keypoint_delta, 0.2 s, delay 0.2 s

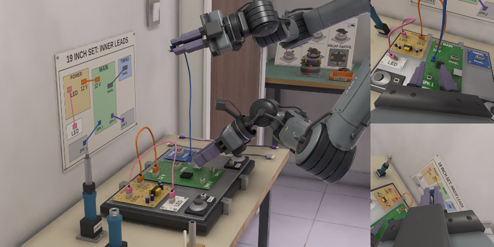R -18 231 1337, -94 33 5, -27 -85 46, 12. L 43 528 1369, -76 63 15, 23 4 97, 37. Base. Camera 645, 0 30 95, 100 0 0

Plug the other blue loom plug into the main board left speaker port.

R500500500496489505503509494 L484499509497502493501501492 B500500500
